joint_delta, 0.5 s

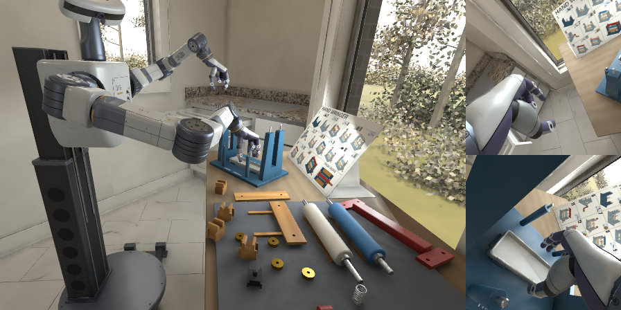R joints 73 12 -81 88 41 -71 35, 597 71 892, 15 -18 -97, 77 63 0, 74, tips 15 2 124, 24 91 126, 6 91 125, -10 41 66, -22 39 58. L joints 125 76 -93 119 83 -91 53, 470 350 1150, 0 0 -100, -98 -20 0, 25, tips 15 -19 124, 15 -75 125, 6 -43 74, -10 -41 66, -22 -39 60. Torso joints 659. Base. Camera 449 -893 1258, 8 93 -35, 100 -7 4

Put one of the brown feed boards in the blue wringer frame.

R555496548514559438476500t500499500i500501500m500501500r500500500l500500501 L500500500500500500500499t500500500i500500500m500500500r500500500l500500500 B500500500
